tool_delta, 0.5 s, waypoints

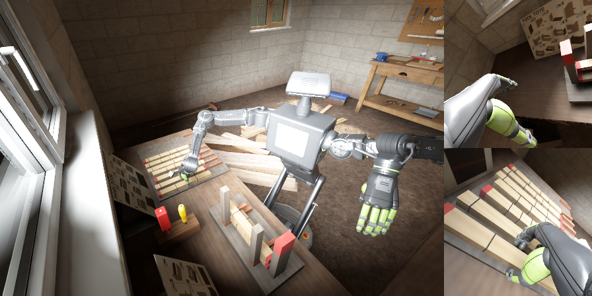R -245 850 845, 0 100 0, -52 0 86, 44, tips 15 17 124, 23 76 125, 7 76 125, -10 40 66, -21 39 59. L 405 535 379, 0 100 0, 48 0 88, 96, tips 15 12 123, 21 -106 124, 4 -106 125, -13 -107 122, -28 -104 102. Base. Camera 896, -2 59 81, 100 3 0

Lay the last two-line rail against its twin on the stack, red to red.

R500492508500500500499t500500500i500500500r500500500l500500500 L500500500 B500500500
